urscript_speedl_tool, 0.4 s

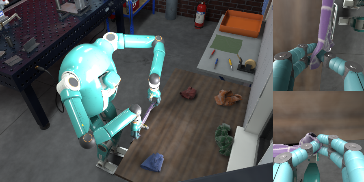R -50 1235 864, 1 100 0, -45 0 -89, 0, tips 0 -6 142, 12 6 145, -12 5 144. L 69 1234 1126, 0 100 0, -90 0 43, 0, tips 0 5 142, 12 -8 145, -12 -8 145. Base. Camera 2078, -3 70 71, 100 4 0

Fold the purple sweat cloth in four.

speedl(in_tool([0.058, -0.003, 0.030, 0.00, -0.01, 0.00]), a=5) # right
rq_move(255) # right
set_thumb([0.000, 0.000, 0.000]) # right
set_index([0.000, 0.000, 0.000]) # right
set_middle([0.000, 0.000, 0.000]) # right
speedl(in_tool([0.001, -0.058, 0.029, 0.00, 0.00, 0.00]), a=5) # left
rq_move(255) # left
set_thumb([0.000, 0.000, 0.000]) # left
set_index([0.000, 0.000, 0.000]) # left
set_middle([0.000, 0.000, 0.000]) # left
set_base([0.000, 0.000, 0.000])
